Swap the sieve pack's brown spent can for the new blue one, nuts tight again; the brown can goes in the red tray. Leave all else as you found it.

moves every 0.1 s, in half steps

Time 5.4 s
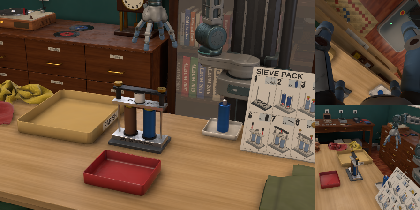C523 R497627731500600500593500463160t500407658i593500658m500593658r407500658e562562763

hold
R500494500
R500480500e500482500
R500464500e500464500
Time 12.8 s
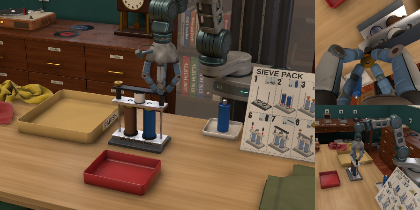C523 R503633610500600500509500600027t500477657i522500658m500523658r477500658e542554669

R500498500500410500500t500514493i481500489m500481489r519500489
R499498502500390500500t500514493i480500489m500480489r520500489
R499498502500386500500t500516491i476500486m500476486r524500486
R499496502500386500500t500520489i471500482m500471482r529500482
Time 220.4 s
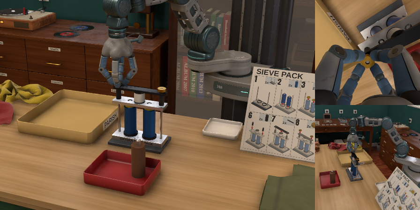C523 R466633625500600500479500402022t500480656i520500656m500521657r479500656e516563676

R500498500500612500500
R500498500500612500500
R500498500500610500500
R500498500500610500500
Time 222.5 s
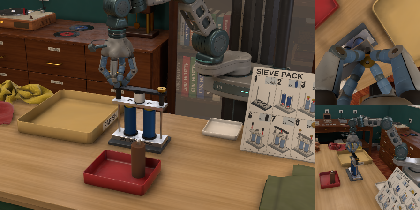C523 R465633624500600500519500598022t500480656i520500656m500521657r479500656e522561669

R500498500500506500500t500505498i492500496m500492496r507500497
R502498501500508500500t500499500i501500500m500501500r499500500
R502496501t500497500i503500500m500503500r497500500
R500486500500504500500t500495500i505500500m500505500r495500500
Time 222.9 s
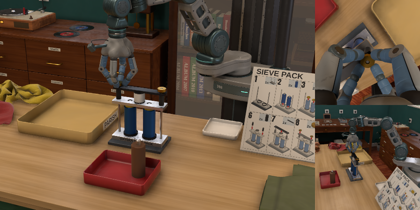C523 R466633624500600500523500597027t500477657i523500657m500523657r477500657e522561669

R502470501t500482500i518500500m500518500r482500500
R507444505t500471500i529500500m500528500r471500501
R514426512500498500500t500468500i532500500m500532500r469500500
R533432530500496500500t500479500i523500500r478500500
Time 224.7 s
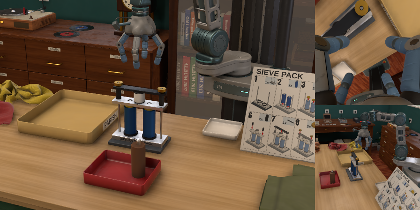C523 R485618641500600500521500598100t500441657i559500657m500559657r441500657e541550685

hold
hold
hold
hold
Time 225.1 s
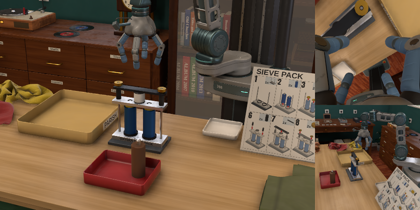C523 R485619641500600500521500598100t500441657i559500657m500559657r441500657e541550685

hold
hold
hold
hold
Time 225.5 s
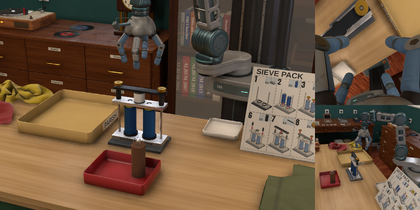C523 R485619641500600500521500598100t500441657i559500657m500559657r441500657e541550685

done
